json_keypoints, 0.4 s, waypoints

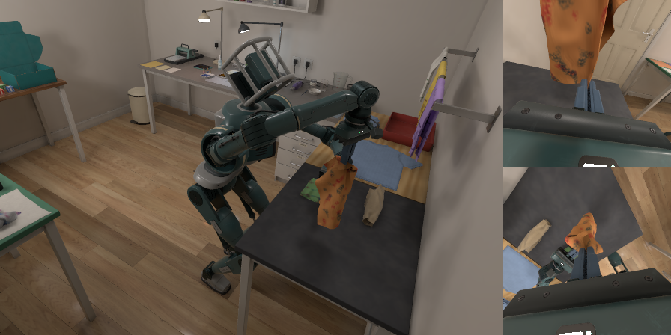R 474 -166 1120, 1 0 -100, -43 -90 -1, 3. L 428 -100 921, -2 -99 -17, -100 2 0, 2. Base. Camera 579 -985 1592, -38 73 -57, 86 50 6
{"right": {"points": [472.5, -166.3, 1240.0, 478.6, -155.4, 1120.1, 468.8, -176.2, 1119.9]}, "left": {"points": [429.5, 18.4, 941.4, 416.5, -99.7, 921.3, 438.8, -100.1, 921.3]}, "base": [0.0, 0.0, 0.000]}

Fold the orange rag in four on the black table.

{"right": {"points": [472.5, -166.3, 1240.1, 479.0, -154.5, 1120.2, 468.3, -177.1, 1120.0]}, "left": {"points": [429.2, 18.8, 942.9, 417.4, -99.1, 921.5, 437.4, -99.4, 921.4]}, "base": [-0.1, -0.1, 0.000]}
